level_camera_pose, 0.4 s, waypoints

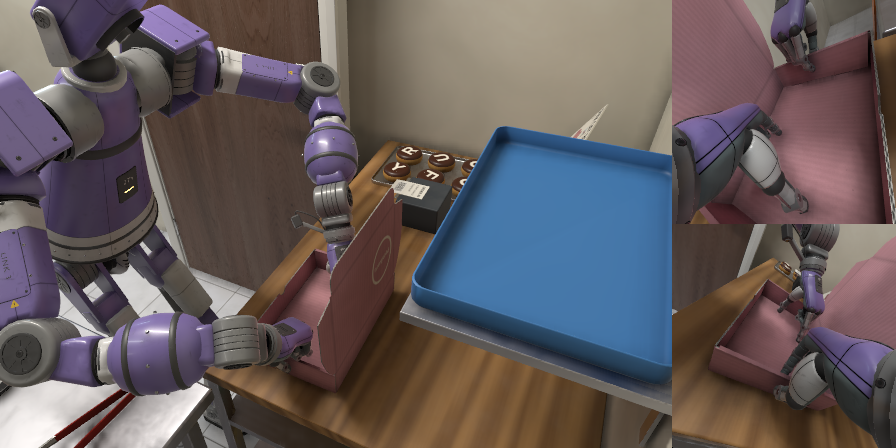R -116 785 591, 4 100 6, 59 -7 80, 3, tips 15 32 123, 17 55 121, 7 45 62, -11 43 55. L -21 805 753, 1 100 -1, -23 1 97, 68, tips 15 11 122, 15 -101 125, 6 -44 74, -10 -40 66. Base. Camera 818, -3 62 79, 100 4 0
R471696398504600506559493580003t500500500i500500500m500500500r500500500 L495701438501600499477501597068t500500500i500500500m500500500r500500500 B500500500

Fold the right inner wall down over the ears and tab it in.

R471699398504600506559493580000t501506499i500501502 L495703439500600500477500597054t501497501i501509502
